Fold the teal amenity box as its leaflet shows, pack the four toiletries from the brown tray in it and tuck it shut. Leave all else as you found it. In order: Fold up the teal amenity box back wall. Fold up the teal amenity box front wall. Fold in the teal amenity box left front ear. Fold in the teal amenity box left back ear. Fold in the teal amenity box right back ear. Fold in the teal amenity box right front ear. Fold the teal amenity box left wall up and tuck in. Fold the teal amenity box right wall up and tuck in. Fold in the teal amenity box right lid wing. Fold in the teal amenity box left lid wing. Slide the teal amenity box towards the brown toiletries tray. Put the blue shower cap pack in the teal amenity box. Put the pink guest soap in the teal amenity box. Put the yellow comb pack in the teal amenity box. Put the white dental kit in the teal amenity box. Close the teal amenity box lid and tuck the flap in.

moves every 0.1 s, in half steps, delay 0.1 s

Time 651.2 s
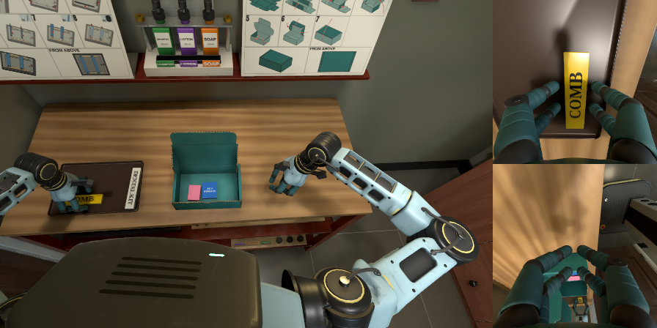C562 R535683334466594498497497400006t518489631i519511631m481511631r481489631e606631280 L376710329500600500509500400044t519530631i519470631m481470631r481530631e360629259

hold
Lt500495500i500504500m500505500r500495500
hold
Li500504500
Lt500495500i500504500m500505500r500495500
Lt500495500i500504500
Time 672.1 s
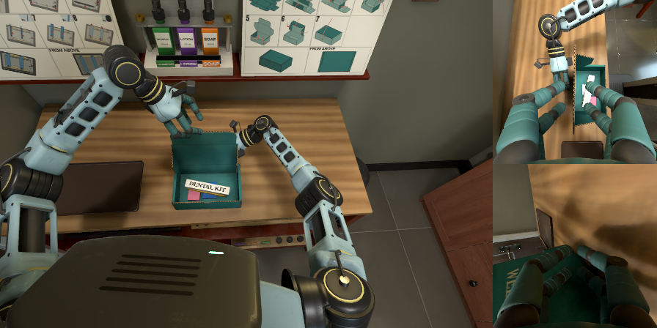C562 R480702369418553480552585512006t518489631i519511631m481511631r481489631e554654311 L473642357550587503506500400028t519522631i519478631m481478631r481522631e398627305

hold
R501498498
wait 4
R490498486 L508520498t500498499i500503499m500503499r500497499
R482498478 L514542498500502500500t500494498i500510497m500509497r500491497
R483498475 L520554499t500495500i500505500m500505500r500495500
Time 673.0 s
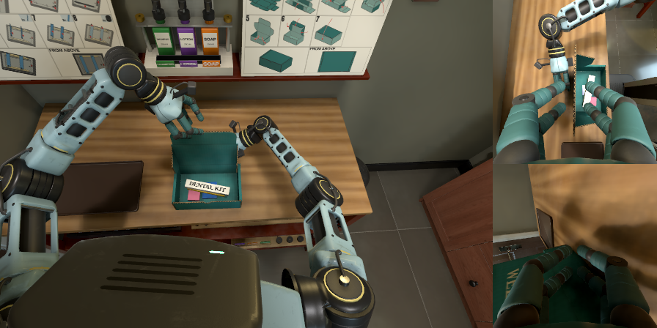C562 R480702368417553480551585512006t518489631i519511631m481511631r481489631e554654310 L473644357550587503506500400026t519521631i519480631m481479631r481521631e398627305

R491498482 L522554498i500503501m500503501r500497501
L518542499t500497501i500502501m500502501r500498501
R500498494 L514528498t500496500i500504500m500504500r500496500
Lt500495500i500505500m500505500r500495500
Lt500495500i500504500
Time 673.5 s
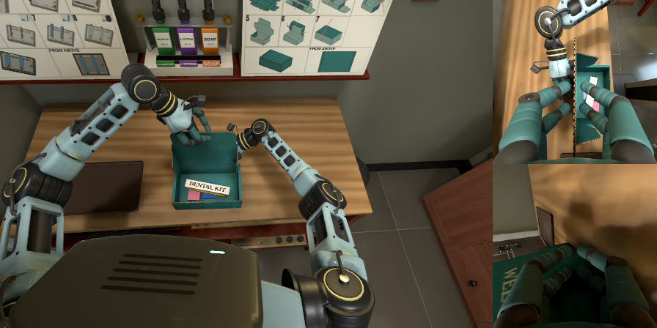C562 R478702365417553480551585512006t518489631i519511631m481511631r481489631e557656309 L477653357550587502506499400012t519514631i519487631m481486631r481514631e400632305

Lt500495500i500504500m500504500r500496500
Lt500495500i500505500m500504500r500496500
Lt500495500m500504500r500496500
L499500496504500501500t500495500i500505500m500504500r500496500
L500502485527500501500t500501500i500499500m500502500r500495500
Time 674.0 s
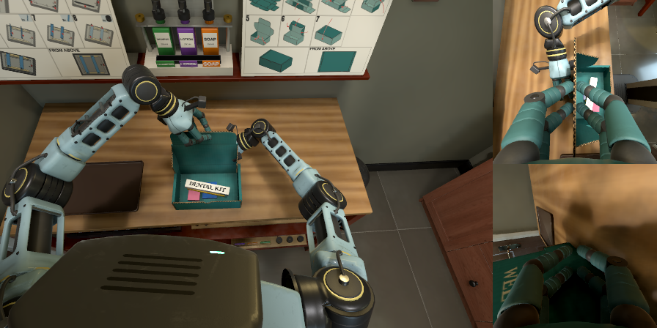C562 R478702365417553480551585512006t518489631i519511631m481511631r481489631e557656309 L478654357550587503506500400000t519508631i519491631m481491631r481509631e400633305

L502504475552500503500t500495497i500509496m500507497r500493497
L501508465571500504500t500490494i500517491m500515492r500485492
L501512463578500505500t500485492i500524486m500521487r500479487
L501516465580500504500t500488494m500520489
L502522467580502506500r500479488
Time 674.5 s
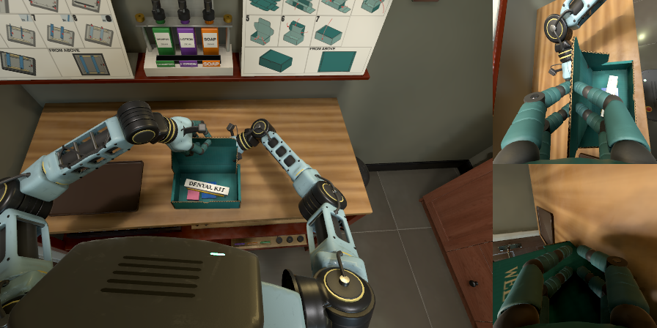C562 R478702365417553480551585512006t518489631i519511631m481511631r481489631e557656309 L478655353547578540506543410000t519504629i519491631m481494630r481507630e389636298

L503526470578502507500i500524487r500480489
L504532474578502507500t500491496e470548448
L503536479578502507500m500520489e477558444
L502538483578502507500e486568439
L502540485578500507500t500490494e496574437
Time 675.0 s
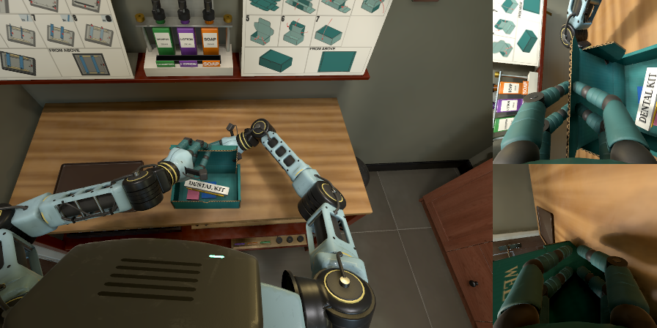C562 R478702365417553480551585512006t518489631i519511631m481511631r481489631e556655309 L478658348545543578503587451000t519503629i519490631m481493630r481507630e381645287

L501540489580500506500e504576435
L502542491580500506500e513572439
L500544494580500506500e521566447
L501544498578500507500e530554465
L501542502576500507500e536542487
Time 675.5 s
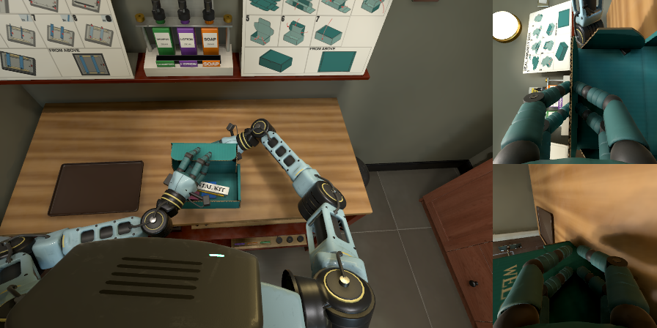C562 R478702365417553480551585512006t518489631i519511631m481511631r481489631e556656309 L478665347544491589500600509000t519504629i519491631m481493630r481507630e381661273

L502536506566500506500i500523488
L502528506551500505500
L503518503530500503500
hold
hold
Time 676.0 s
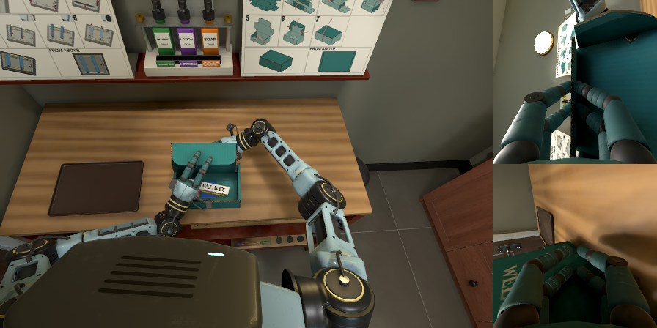C562 R478702365417553480551585512006t518489631i519511631m481511631r481489631e556656309 L478670348545458579498587548000t519505629i519491631m481493631r481506630e388667273

L502504499501500502500
hold
hold
hold
L501500498494500500500
Rr500499501 L500492494471498499500
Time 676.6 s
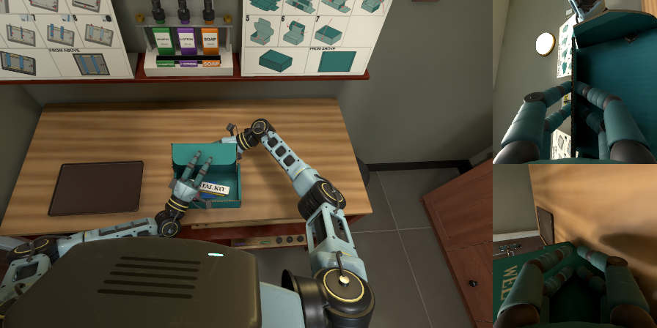C562 R478702365417553480551585512006t518489631i519511631m481511631r481489631e556656309 L478670348545457578497587549000t519505629i519491631m481493630r481506630e388667273

L499480490446498498500
L500466485424500495500t500488494i500521489e461476485
L500460485411502492500e464458511
L503458487409502493500e471444541
Rr500501500 L503462489414502493500
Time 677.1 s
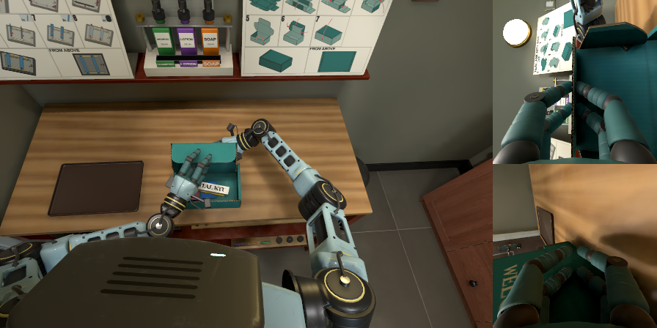C562 R478702365417553480551585512006t518489631i519511631m481511631r481488632e557656309 L478665347544491590500600510000t519505629i519492631m481493630r481507630e382663271

L506476490439504497500
Rr500501499
L503496495490502501500
hold
L501500498
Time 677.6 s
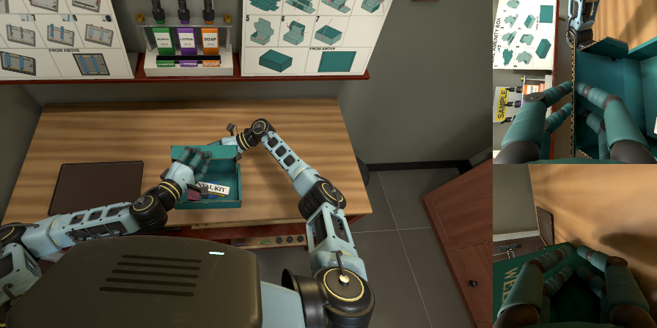C562 R478702365417553480551585512006t518489631i519511631m481511631r481489631e557656309 L478661346545526585502595470000t519505629i519492631m481493630r481507630e380655278

hold
hold
R501498498 L501502498
R503498497
L502502499
L502502499
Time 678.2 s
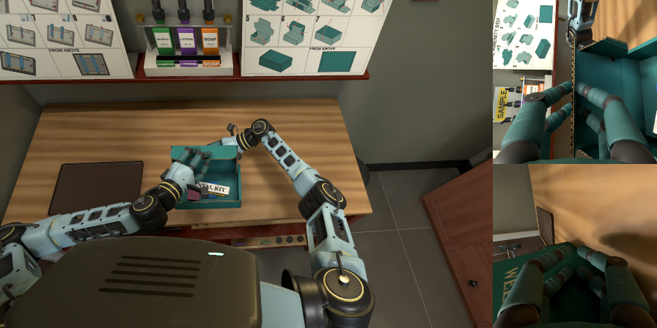C562 R478702365417553480551585512006t518489631i519511631m481511631r481489631e557656309 L478661346545526585502595470000t519505629i519492631m481493630r481506630e380655279

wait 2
Lt500493497i500510496m500511495r500490495
Lt500499500i500499500m500501500r500501500
Lt500502500i500498500m500498500r500502500
Lt500504500i500496500m500496500r500504500
Lt500507500i500495499m500495499r500506500
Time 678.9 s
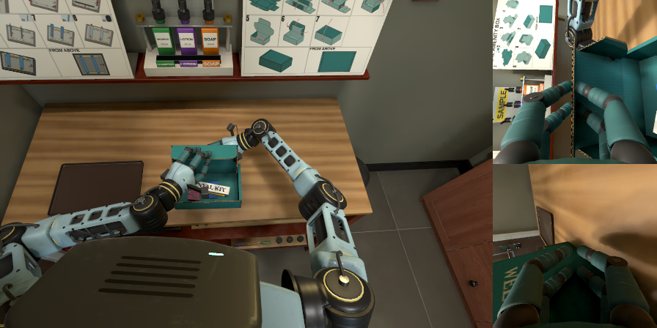C562 R478702365417553480551585512006t518489631i519511631m481511631r481489631e557656309 L478661346545526585502595470002t519507630i519489632m481490631r481508630e380655279

Lt500507501i500495500m500494500
Li500497500m500496500r500504501
Li500499500
L504494491495490503500t500504501i500497500m500497501r500505501
L509484479488472509500m500497500r500504500
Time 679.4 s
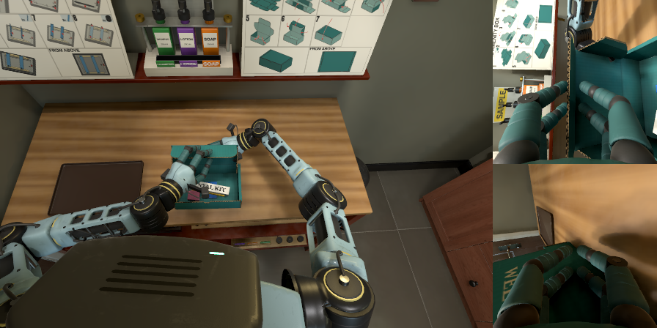C562 R478702365417553480551585512006t518489631i519511631m481511631r481489631e557656309 L478662346545527585502595469014t519514631i519484631m481485631r481514631e381656279

L514476465483456515500t500506500i500495500m500495500r500506500
L517470454483446521500e627532575
L516470457485452521500t500506500i500495500m500494500r500506500e627520568
L509472473485466514500m500496500
R499500498 L505476488484480508500
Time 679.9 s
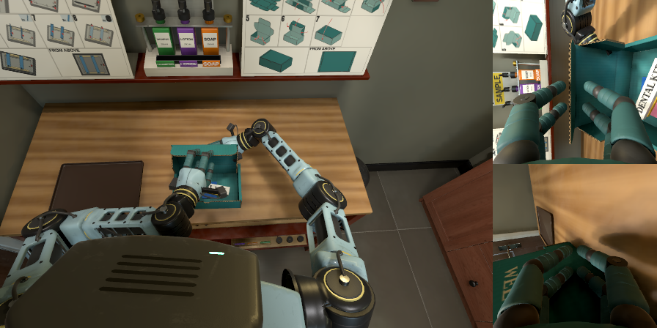C562 R478702365417553480551585512006t518489631i519511631m481511631r481489631e557656309 L480657339516539591502592460026t519521631i519479631m481479631r481521631e399661290

L501478498483486506500
L500480500483488506500
L502480501485490504500e531472531
L504480501485490504500e519450543
L520474499486498504500e501382568
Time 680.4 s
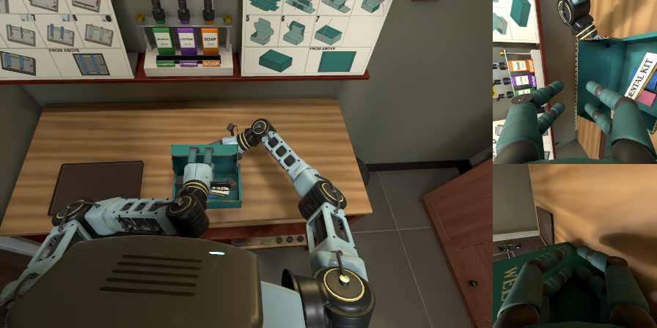C562 R478702365417553480551585512006t518489631i519511631m481511631r481489631e557656309 L481653338503551586502586449031t519524631i519477631m481477631r481524631e411659296

L518476497485498504500e481294579
L490474509474490505500t500503500i500497500m500497500r500503500e468254558
Re500504500 L468464527453486504500e460292521
L468458545434490499500t500505500i500495500m500495500r500505500e468370496
L479466563426496492500e486436493
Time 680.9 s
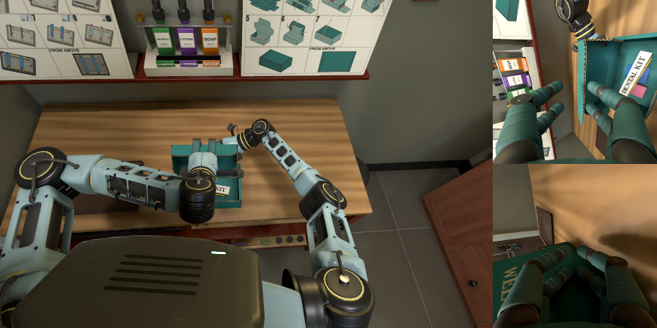C562 R479702365417553480551585512006t518489631i519511631m481511631r481489631e557656309 L481648341495564577502577436035t519526631i519475631m481475631r481526631e408621309

L483492579425500490500t500505500i500494500m500494500r500505500
L482526589428502492500r500504500
L485540576441502495500
L491532544466500496500
L496514516
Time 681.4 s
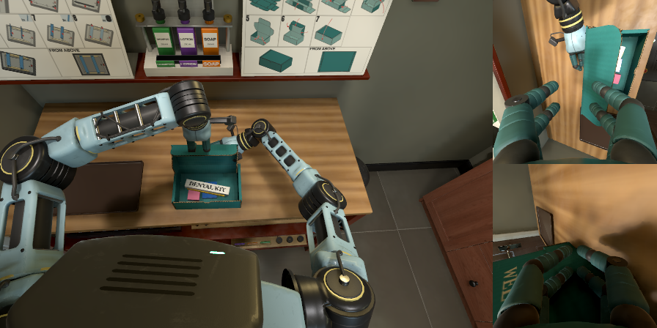C562 R478702365417553480551585512006t518489631i519511631m481511631r481489631e557656309 L477649357498595531506531405047t519532631i519469631m481469631r481531631e410615309

hold
hold
hold
hold
hold
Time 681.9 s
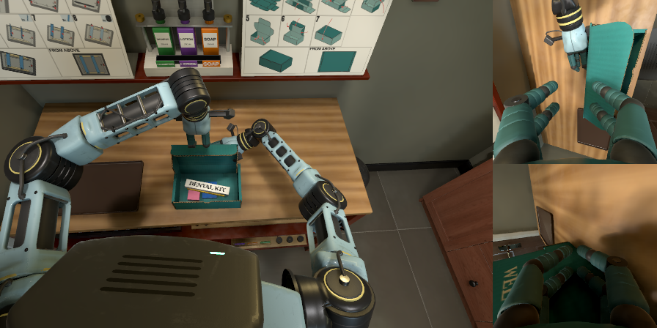C562 R478702365417553480551585512006t518489631i519511631m481511631r481489631e557656309 L477651359498597526506526404048t519532631i519468631m481468631r481532631e412615310

L498498499
hold
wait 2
R501498498500502500500 L496522501494502500500t500502500i500498500m500498500r500502500
L494542500487502499500
L494544485485502500500r500502500
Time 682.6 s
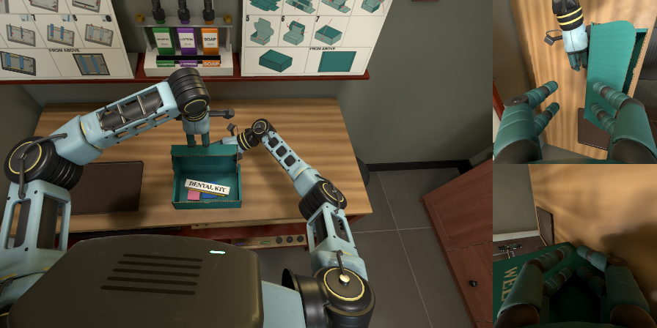C562 R478702365417553480551585512006t518489631i519511631m481511631r481489631e557656309 L476652359498597525506525403049t519532631i519468631m481468631r481532631e411616310

L497532466487502499500
L501526440492500500500
L503530423494500500500
L505542414494500500500r500501500e475526492
L504552412494500500500t500502500e477528491
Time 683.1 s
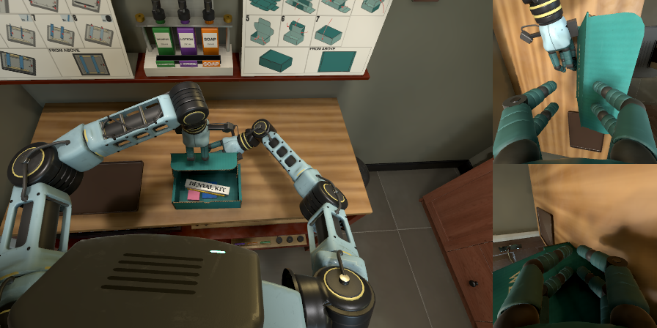C562 R479702365417553481551585512006t518489631i519511631m481511631r481489631e558656309 L476660351499599517505517402051t519533631i519466631m481466631r481533631e409621309

R501498496 L503562417e477534490
R500498492 L503570423t499502500r500502500e483538490
L502570437504500501500e483534490
L502564450511500501500t500499500r500501500
L501554471521500501500i500502500m500502500r500498500
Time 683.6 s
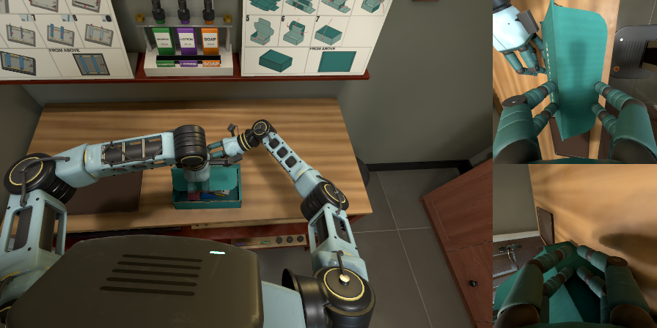C562 R479702365417553481551585512006t518489631i519511631m481511631r481489631e558656308 L477673333499599516505516401054t518535631i519465631m481466631r481535631e404628307

L498546486532500502500t500494499i500510498m500510499r500490499
L499538498544500501500t500494499
L499530502550500503500t500494500i500509499m500509499r500490499
L500522506548500502500t500496500i500505500m500505499
L500516508540500502500i500502500m500502500r500493499
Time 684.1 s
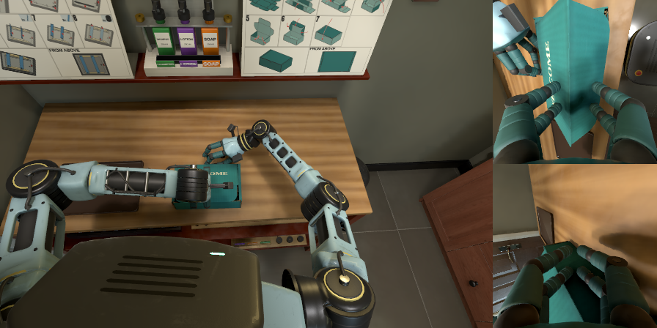C562 R479702365417553481551585512006t518489631i519511631m481511631r481489631e558656308 L477683330498591541505541409042t518531631i519473630m481473630r481530631e402632306

L500514508527500501500t500497499
Rr500499501 L500514506513500501500
L501514502500500500500t500499500m500501500
L500516500492500500500r500498500
L499516498487500499500r500499500e498500499
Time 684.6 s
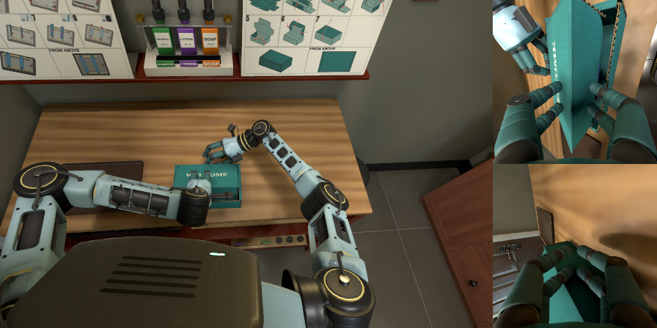C562 R479702365417553481551585512006t518489631i519511631m481511631r481489631e558656308 L477686332497582557504557418037t518528630i519475630m481475630r481527630e403634306

L499516498487500499500r500499500
L499510498489500499500
Rr500498500
Lt500499500i500499501m500500501r500499500
L499502502t500495500i500505500m500506500r500492499
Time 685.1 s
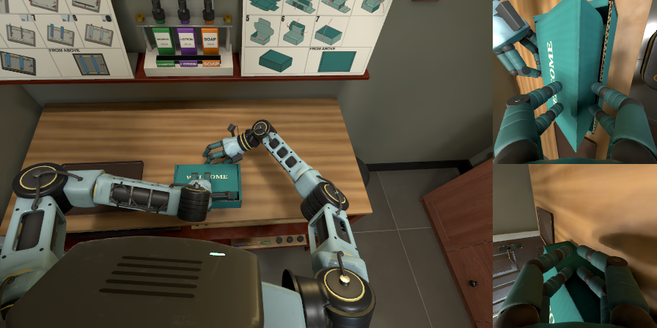C562 R479702365417553481551585512006t518489631i519511631m481511631r481489631e558656308 L477689331497586550505550414039t518529631i519474630m481474630r481529631e402634305

Lt500494499i500507499m500507499r500491498
L499504502500500500500t500496499i500505499m500505499r500493499
L500510494504500501500t500500499i500501500m500501500r500499500
L500516485t500502500i500498500m500498500r500502500
L500516484487500499500
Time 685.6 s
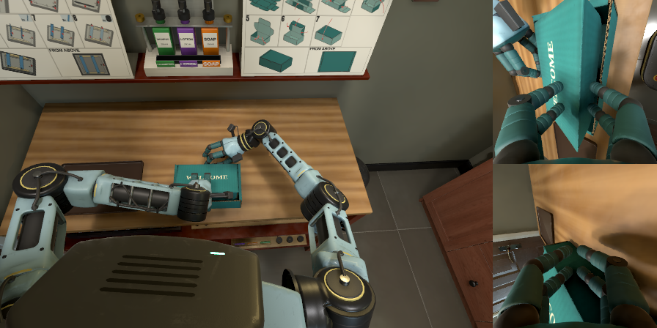C562 R479702365417553481551585512006t518489631i519511631m481511631r481489631e558656308 L477690330497586551505551414037t518528630i519476630m481476630r481528631e402635305

L499514488465500499500
Rr500499501 L500514492450500497500
L500514494443500496500r500505501
L499512496448500497500t500499500m500502500r500508502
Rr500501500 L499510498456500497500i500502500m500502500
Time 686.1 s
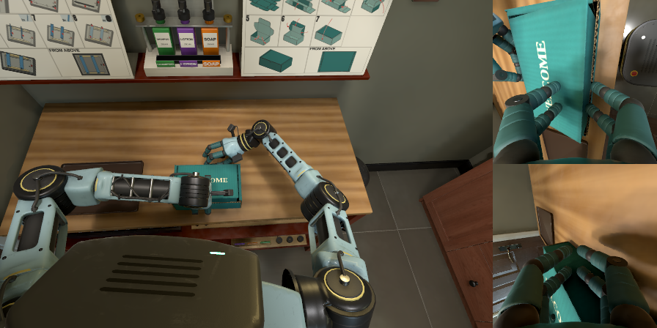C562 R479702365417553481551585512006t518489631i519511631m481511631r481488632e558656308 L477693328498596529505529404041t518530631i519472630m481473630r481524629e402636305

L500506500466500496500m500502500r500502501
Rr500501499 L501504498476500496500i500502500m500502500r500499500e507500502
L501502498487500497500
L499502498m500502500
Li500499500
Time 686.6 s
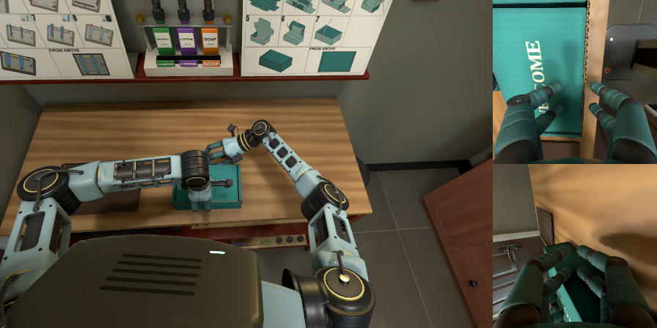C562 R479702365417553481551585512006t518489631i519511631m481511631r481489631e558656308 L477694327500600504505504400039t518529631i519474630m481474630r481530631e403637305

Li500499500
L499500498
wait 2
R507496513 L499482498t500509500i500490500m500489500r500508500
R519490526 L495458497t500506500i500492500m500490500r500505500
R553478530500506500500 L473426491496500501500t500516501i500482501m500480501r500516500
